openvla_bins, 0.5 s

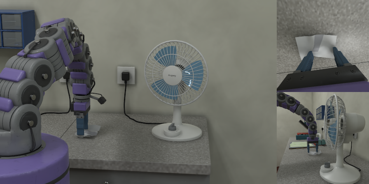R -231 154 1909, -1 97 24, -10 24 -97, 66. Base. Camera 638, 0 -97 -24

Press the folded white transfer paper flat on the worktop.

128 141 131 128 128 128 179 128 128 128
